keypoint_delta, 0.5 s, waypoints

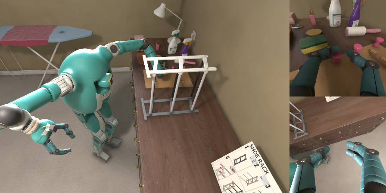R -283 657 356, 58 81 4, -11 13 -98, 42, tips 0 -30 146, 12 29 146, -12 29 146. L 255 1054 1422, 33 31 89, 94 1 -35, 31, tips 0 30 145, 12 -3 143, -12 -33 146. Base. Camera 1105, 3 72 69, 100 -4 0

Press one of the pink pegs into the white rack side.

R500500500501499504500501496t500500500i500500500m500500500 L500509500505501499496501503t500500500i500500500m500500500
